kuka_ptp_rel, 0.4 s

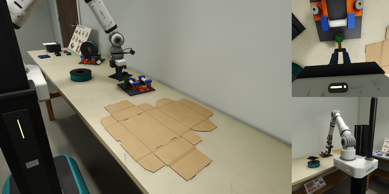R joints 103 40 110 2 27 -13, -55 -504 903, 0 -6 -100, -100 4 -1, 14. Torso joints 571. Base. Camera -932 -67 1294, 72 -52 -46, -56 -82 5

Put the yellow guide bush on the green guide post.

PTP_REL {A1 -0.23, A2 0.67, A3 -1.47, A4 -0.14, A5 0.53, A6 0.37}
GRIP(0.2)
